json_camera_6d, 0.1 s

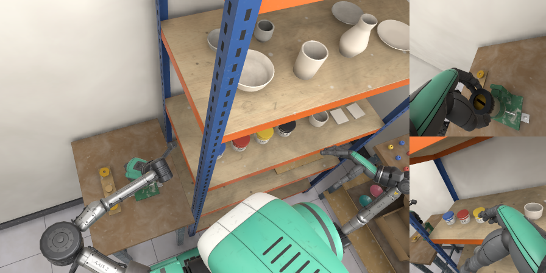R 421 108 1028, -86 34 38, -22 -92 33, 96, tips 15 -12 123, 21 106 124, 4 106 125, -13 107 122, -28 104 102. L -235 138 1137, -8 47 88, 89 42 -14, 51, tips 16 -13 124, 23 -78 126, 6 -79 125, -10 -40 62, -21 -39 56. Camera 2058, 8 -47 -88
{"right": {"position": [0.421, 0.108, 1.028], "rotation": [-0.463, -0.205, -0.862, -0.215, -0.918, 0.334], "gripper": 0.096, "thumb": [0.015, -0.012, 0.123], "index": [0.021, 0.106, 0.124], "middle": [0.004, 0.106, 0.125], "ring": [-0.013, 0.107, 0.122], "little": [-0.028, 0.104, 0.102]}, "left": {"position": [-0.235, 0.138, 1.137], "rotation": [0.440, -0.776, 0.451, 0.894, 0.424, -0.144], "gripper": 0.051, "thumb": [0.016, -0.013, 0.124], "index": [0.023, -0.078, 0.126], "middle": [0.006, -0.079, 0.125], "ring": [-0.010, -0.040, 0.062], "little": [-0.021, -0.039, 0.056]}}

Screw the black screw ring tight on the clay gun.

{"right": {"position": [0.420, 0.108, 1.028], "rotation": [-0.464, -0.205, -0.862, -0.215, -0.918, 0.334], "gripper": 0.096, "thumb": [0.015, -0.012, 0.123], "index": [0.021, 0.106, 0.124], "middle": [0.004, 0.106, 0.125], "ring": [-0.013, 0.107, 0.122], "little": [-0.028, 0.104, 0.102]}, "left": {"position": [-0.235, 0.138, 1.137], "rotation": [0.818, -0.474, 0.325, 0.569, 0.745, -0.347], "gripper": 0.036, "thumb": [0.015, -0.030, 0.122], "index": [0.022, -0.068, 0.125], "middle": [0.006, -0.069, 0.123], "ring": [-0.010, -0.040, 0.060], "little": [-0.020, -0.039, 0.054]}}
